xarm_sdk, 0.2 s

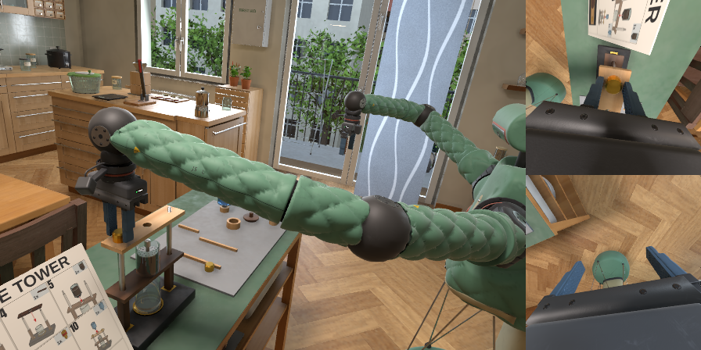R 658 -186 261, 0 0 -100, 0 -100 0, 110. L 783 892 276, 0 0 -100, 100 5 0, 35. Base. Camera 244 1307 660, 45 -82 -35, -86 -51 10
right.set_servo_cartesian([657.7, -185.9, 261.0, 179.9, 0.1, 0.0])
right.set_gripper_position(850)
left.set_servo_cartesian([783.4, 892.2, 275.6, -179.9, -0.1, 93.1])
left.set_gripper_position(269)
base.move(0.0, 0.0, 0.0)

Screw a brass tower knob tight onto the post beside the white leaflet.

right.set_servo_cartesian([657.6, -185.7, 260.9, 179.9, 0.2, 0.0])
left.set_servo_cartesian([784.2, 892.6, 275.5, -179.8, -0.1, 121.7])
base.move(-0.1, 0.0, 0.0)
